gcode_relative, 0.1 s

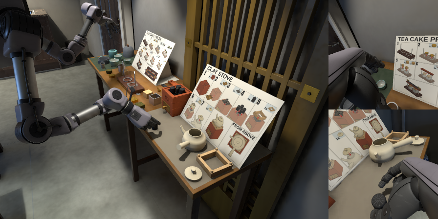R 400 -475 50, 68 8 -73, 0 -99 -11, 28, tips 15 17 125, 23 76 126, 5 43 74, -11 40 66, -27 38 59. L 645 210 295, 30 -24 -92, -82 -56 -12, 96, tips 15 12 123, 26 -105 124, 5 -106 125, -16 -106 122, -40 -102 103. Base. Camera -120 -1111 646, 57 62 -54, 73 -68 0

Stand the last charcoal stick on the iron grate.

T1 G91 G1 X0.5 Y0.0 Z-3.4 A0.0 B0.0 C0.0 S27.9
